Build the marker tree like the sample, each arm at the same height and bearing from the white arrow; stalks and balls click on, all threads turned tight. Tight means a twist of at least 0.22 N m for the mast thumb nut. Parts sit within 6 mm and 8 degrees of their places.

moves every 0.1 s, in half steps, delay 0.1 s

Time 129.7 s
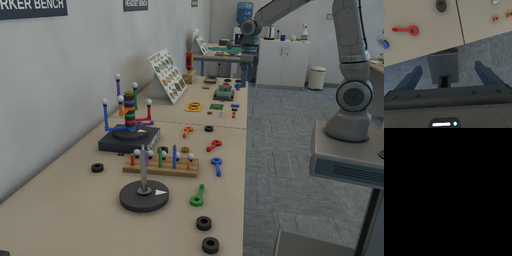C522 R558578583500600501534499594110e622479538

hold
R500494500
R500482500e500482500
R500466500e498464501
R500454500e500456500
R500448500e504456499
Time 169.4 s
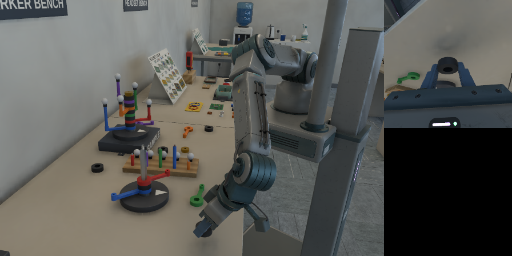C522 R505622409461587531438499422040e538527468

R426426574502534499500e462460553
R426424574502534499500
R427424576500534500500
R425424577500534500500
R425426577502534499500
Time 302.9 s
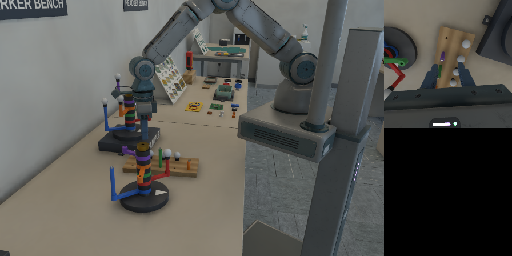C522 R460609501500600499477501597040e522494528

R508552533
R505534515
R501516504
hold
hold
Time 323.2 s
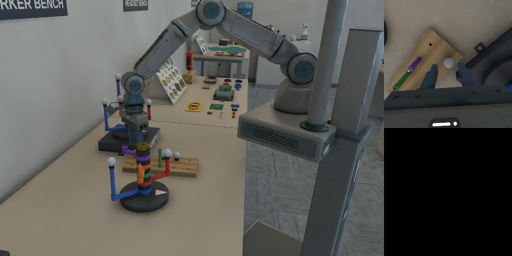C522 R449622510500600500435500576042e513507535

R500500500
hold
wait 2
R500508500
R501518502
R501530504
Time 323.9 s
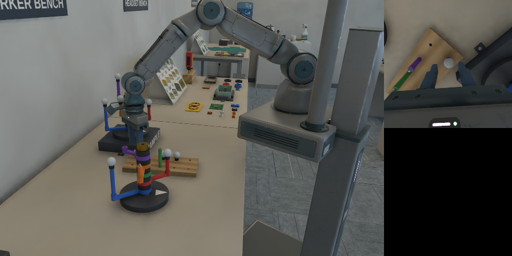C522 R449623510500600500435500576042e512508535

R499538504
R499532502
R499522502
R501510502
hold
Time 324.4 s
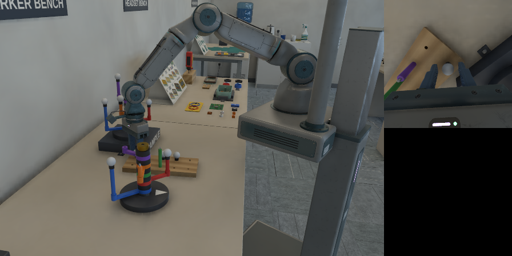C522 R449630511500600500435500576042e510512534

hold
R500500500500500500460
R500500500500500500460
R500500500500500500463
hold
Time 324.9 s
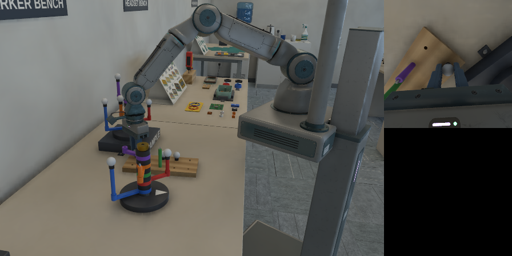C522 R449631511500600500435500576022e510513534

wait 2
R501494502
R501490502
R500482500
R499474498
R502462493
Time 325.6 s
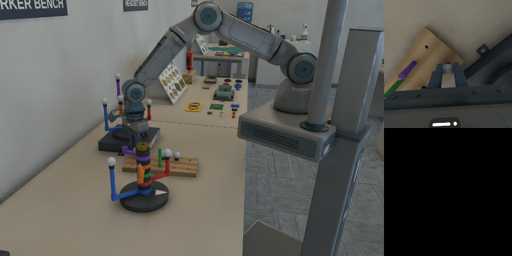C522 R449627511500600500435500576022e511510535

R504452486
R507436467
R511426447
R516420428
R519418415
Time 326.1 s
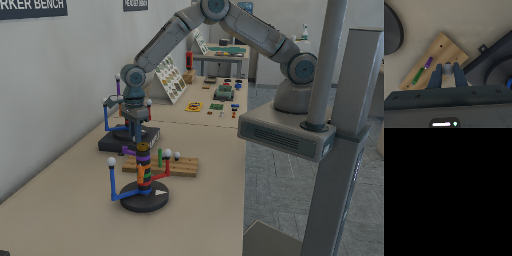C522 R452609500500600500435500576022e517500530

R520422406
R521428402
R522434398500502500500
R522442393
R523452389
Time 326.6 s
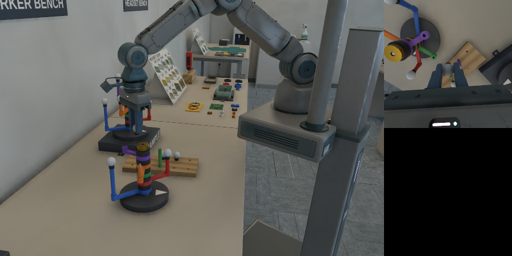C522 R458590472500600500436500576022e524494516

R523462387
R524474384
R525486382500502500500
R524500391
R520510404
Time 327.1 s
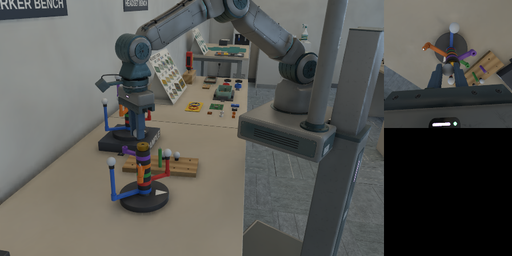C522 R464584441500600500436500577022e526501498

R513516431
R508518458
R505514482
R503508495
R501504502
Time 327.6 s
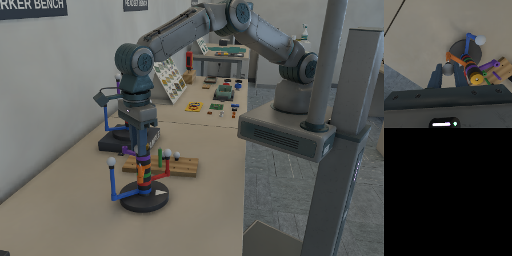C522 R467588430500600500436500577022e527508491

hold
hold
hold
R500506500
R500514500
R502520499
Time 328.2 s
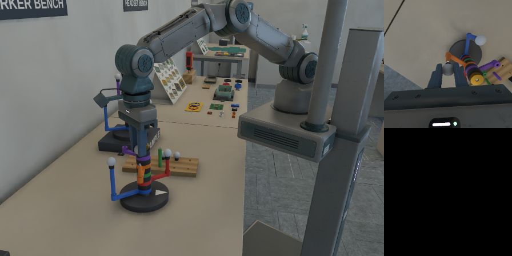C522 R466589430500600500436500577022e526508491

R502522501
R501520502
R501514502
R500506500
hold
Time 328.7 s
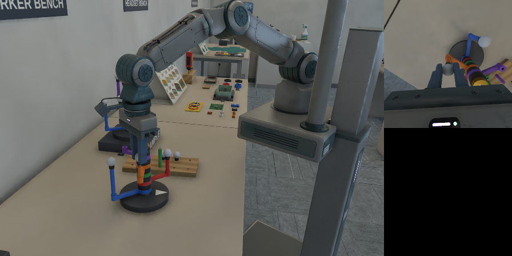C522 R467594430500600500436500577022e526510491

hold
R500508500
R501514502
R501514502
R501516502
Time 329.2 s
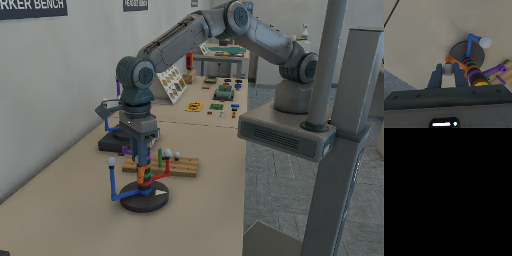C522 R467595430499600499436500577022e526510491

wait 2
R501510502
R501506502
R501500502
R501496502
hold
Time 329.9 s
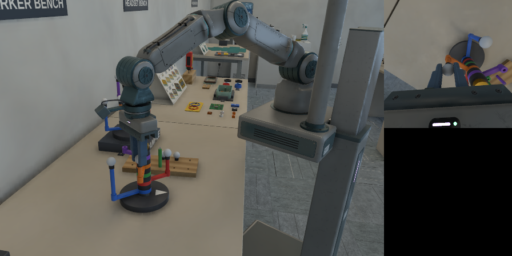C522 R467595430500600500436500577022e526510491

hold
R501496502502500499518
hold
R501496502500500500500
hold
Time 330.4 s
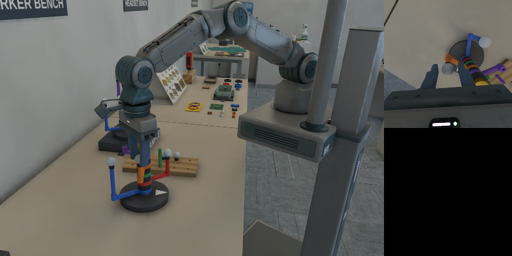C522 R467594431500600500436500577040e526510490

hold
hold
R502484501
R502468508
R502456529500502500500
R506456557500502500497
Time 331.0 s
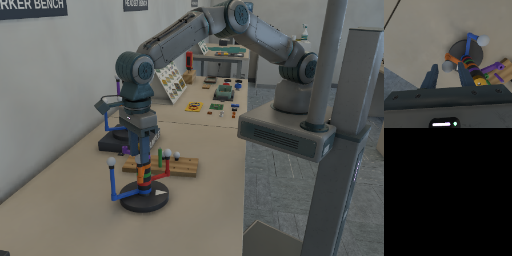C522 R467590432500600500437500577040e527506493

R510470589500504500500
R512492611500504500500
R512512624499504498500
R513528628499506498497
R514540625500506500500
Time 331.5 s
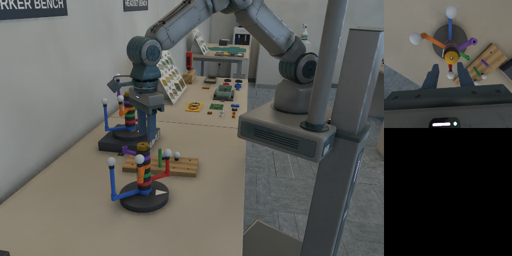C522 R469587459500600499439500579034e530488512

R513548619502504499500
R512558611502504499500
R511568599500504500500
R508570577
R507566550500502500497
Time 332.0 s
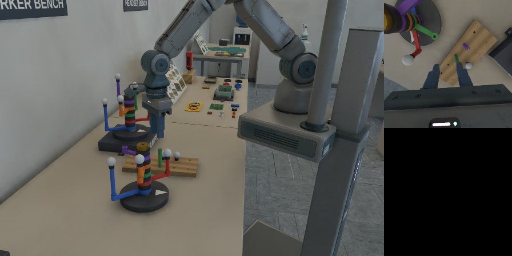C522 R472603489500600500442500582034e528487524

R503552524
R500534508
R501516502
R500504500
hold
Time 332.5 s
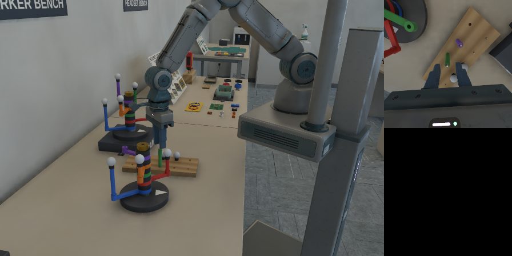C522 R473613494500600500443500582031e525490525

hold
R500508500
R500518500
R499530498
R499536498
R500532500
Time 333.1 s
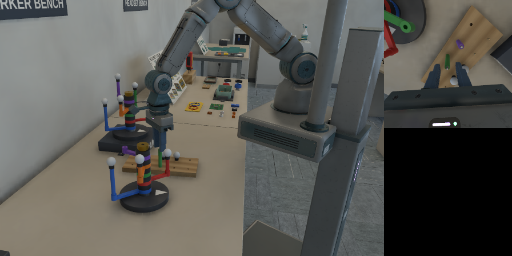C522 R473618493500600500443500582031e522494523

R500522500
hold
hold
R501500502502500499469
hold
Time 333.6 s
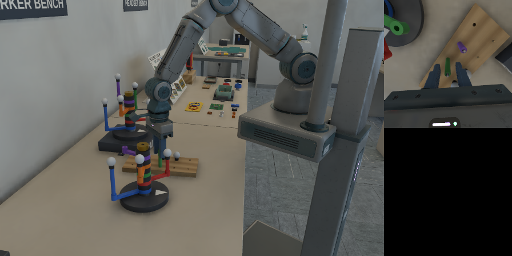C522 R473622493500600500443500582031e521496522

R500500500500500500500
hold
hold
hold
R500494500
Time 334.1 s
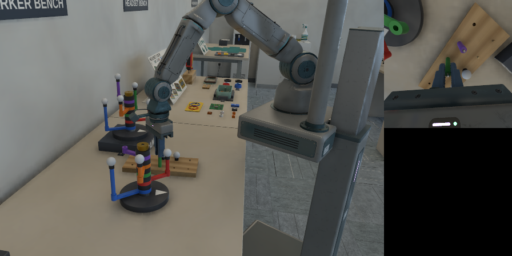C522 R473622494500600500443500582010e521496522

R500488500
R500480500
R499472498
R497460490500502500500
R493448477500504500500
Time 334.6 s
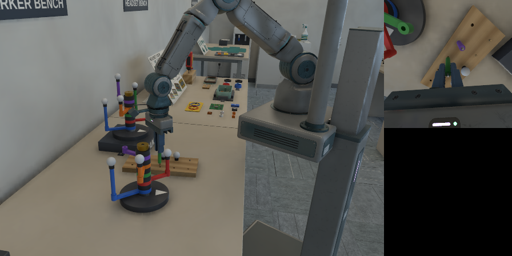C522 R472616493500600500444500583010e523492523

R484436455500508500500
R476426434500510500500
R473428423500512500500
R471436423500512500500
R478458440500510500500
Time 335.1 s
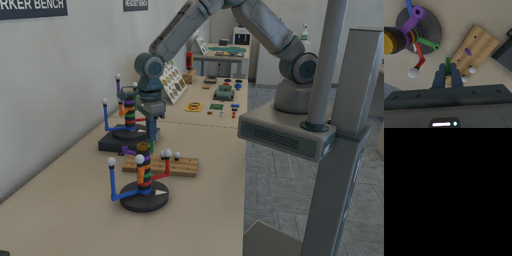C522 R466597476500600500452500588010e527490516

R486480460500508500500
R492496481
R496504495
R501504502
R501502502
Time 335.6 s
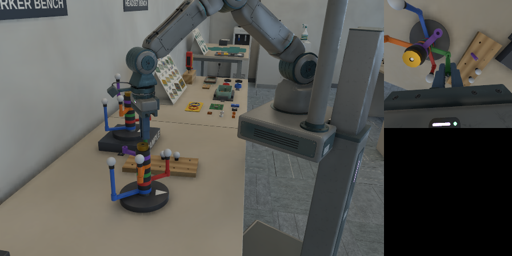C522 R464595470500600500455500589010e527492513

hold
hold
R500504500
R500510500
R500516500
R501520502
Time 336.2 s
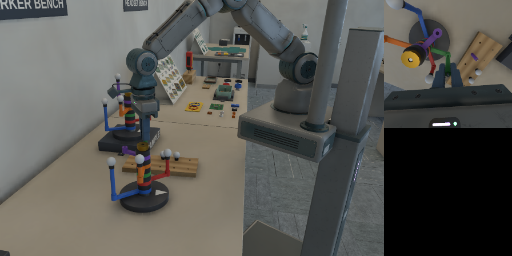C522 R464597470500600500455500589010e526493512

R501516502
R500512500
R500506500
hold
hold
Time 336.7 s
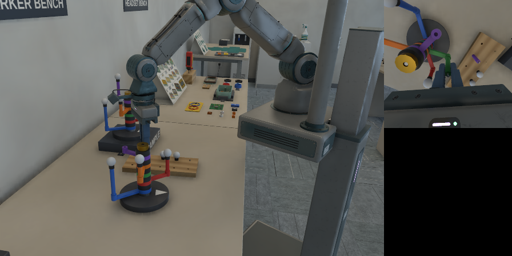C522 R464600470500600500455500589010e525494512

hold
hold
R500510500
R500522500
R501526502
R501530502
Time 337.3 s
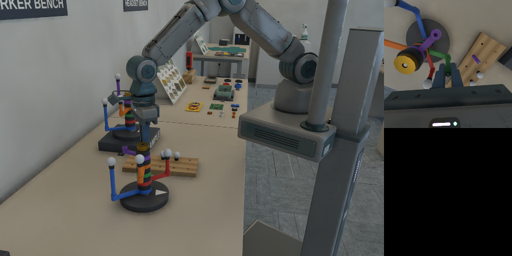C522 R464601470500600500455500589010e525495512

R501532502
hold
hold
R501520502
R502510501
R502502501
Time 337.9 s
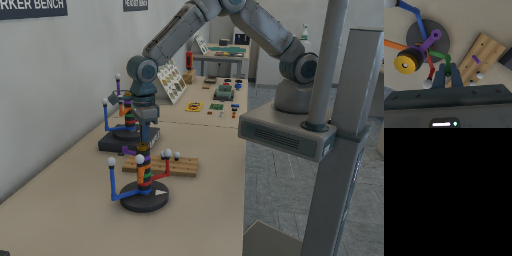C522 R464601470500600500455500589010e525495512

R502496501
hold
hold
R501498502500500500500
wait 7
R500500500500500500519
hold
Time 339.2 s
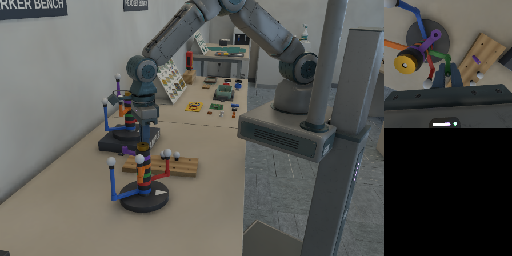C522 R464601470500600500455500589010e525494512

hold
hold
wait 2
R505490503
R512480507
R527484515
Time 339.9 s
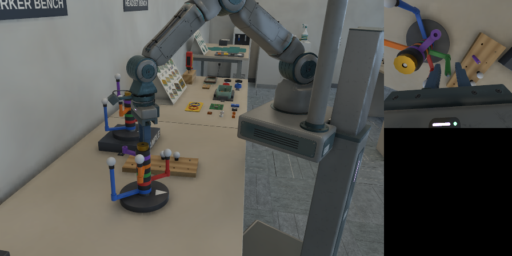C522 R465600471500600500455500589029e526492513

R542496523500500500504
R558516539
R566534553500498500506
R558548568
R540556580
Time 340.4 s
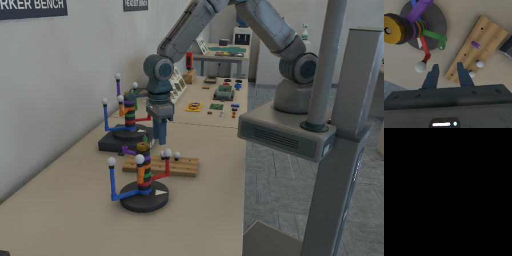C522 R478604480499600500454500589037e531485518

R514560588499498498500
R491558588499498498504
R476550580500498500500
R470540567
R473526548
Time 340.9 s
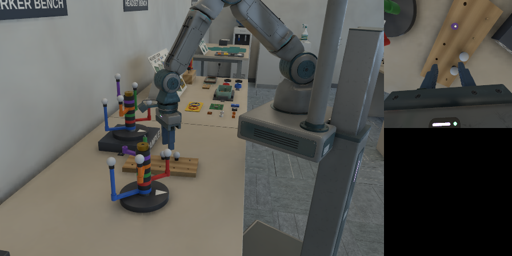C522 R478619503500600500452500588041e524490528

R479516529
R489506514
hold
hold
R500500500
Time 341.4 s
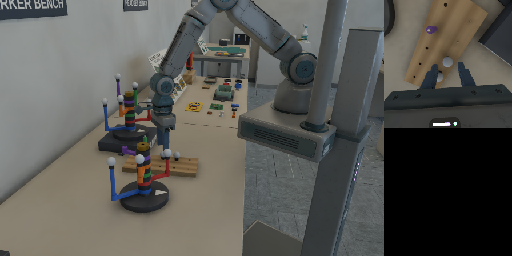C522 R474622509500600500452500588041e522492531

R500502500
R500508500
R500516500
R500530500
R500538500
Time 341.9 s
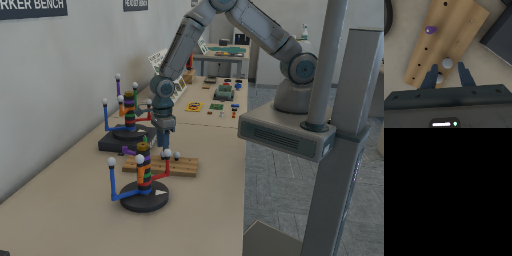C522 R474625509500600500452500588041e520495530

R500534500
R500522500
R500510500
hold
hold
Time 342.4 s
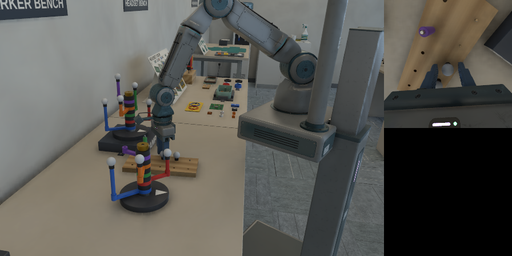C522 R474631509500600500452500588041e518499529

R502500501500500500460
hold
hold
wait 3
R500494500
R500488500
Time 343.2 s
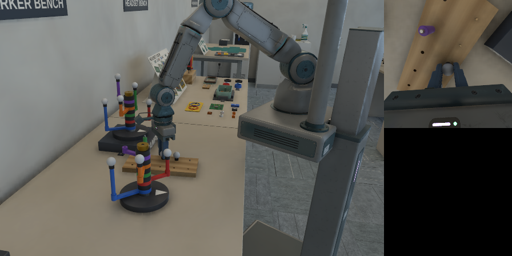C522 R474630509500600500452500588022e518498529

R500482500
R499474498
R498462492
R495450483
R490436465
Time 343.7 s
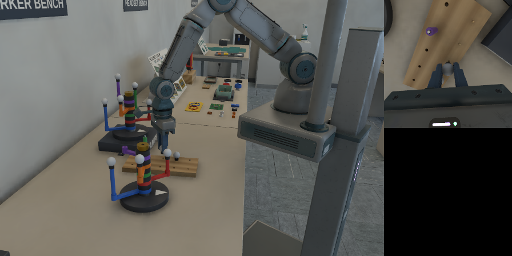C522 R474622507500600500452500588022e522493530

R486426446
R480418427
R477414415502502499500
R476412413
R476414413500502500500
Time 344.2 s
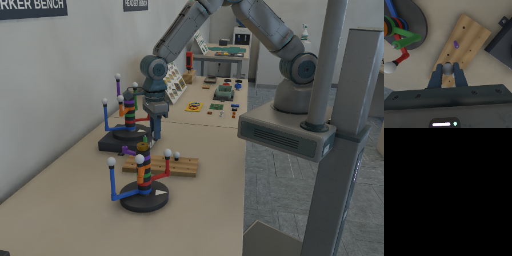C522 R468599487500600501453499588022e529487522

R478422419
R481436430
R487458450500502500500
R493480469
R496496487
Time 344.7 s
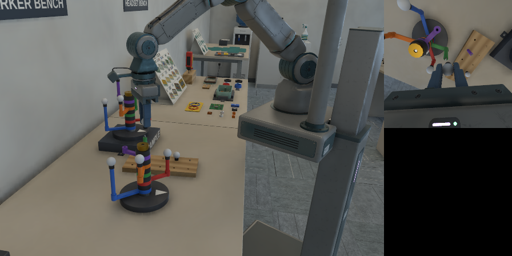C522 R464584471500600501455499589022e530487515

R499504496
hold
R500502500
hold
hold
R501506502
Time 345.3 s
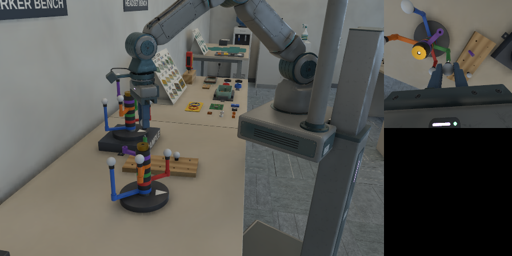C522 R464585470500600500455500589022e530488514

R501514502
R501522502
R501526502
R501522502
R501514502
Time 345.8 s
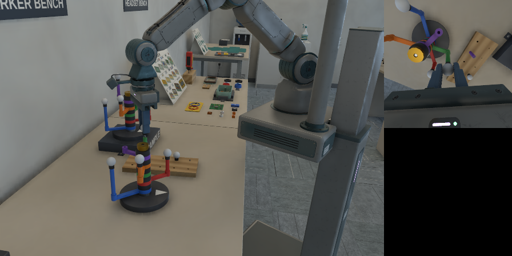C522 R464590470500600500455500589022e528489514

hold
R500502500
hold
hold
R502506499
R502514501
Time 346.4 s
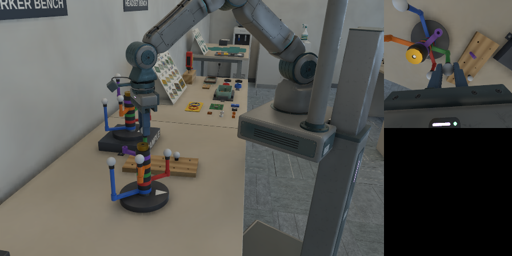C522 R464592470500600500455500589022e528490513

R501514502
R501516502
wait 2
R501512502
R501506502
R501500502
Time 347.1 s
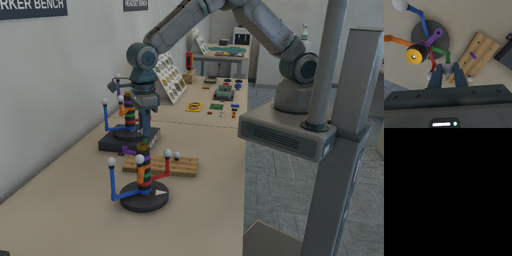C522 R464592470500600500455500589022e528490514

R500498500
R500496500
hold
hold
R500496500500500500518
hold
